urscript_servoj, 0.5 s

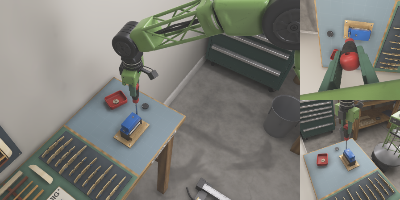R joints 4 36 88 1 56 168, 906 -53 1087, -1 1 -100, -14 99 2, 31. Torso joints 641. Base. Camera 599 541 1886, 24 -57 -79, -93 -37 -1
servoj([0.0658, 0.6333, 1.5377, 0.0153, 0.9841, 2.9284])
rq_move(180)
set_torso([0.641])
set_base([0.000, 0.000, 0.0000])

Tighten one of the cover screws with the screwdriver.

servoj([0.0631, 0.6318, 1.5351, 0.0071, 0.9920, 2.4930])
rq_move(252)
set_base([0.000, 0.000, -0.0001])
